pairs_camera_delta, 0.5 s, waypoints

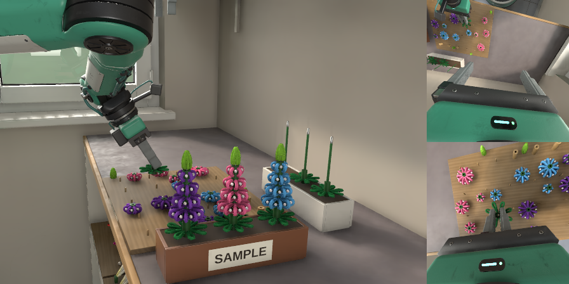R -135 45 913, 46 80 39, 37 23 -90, 11. L -127 -343 1043, -2 97 25, -39 -24 89, 110. Base. Camera 358, 2 -97 -25

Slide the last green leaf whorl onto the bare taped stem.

R: position x=+179 y=-90 z=-10 rotation rx=-0.1 ry=+0.0 rz=+0.2 grip=-11 | L: position x=+0 y=+1 z=+0
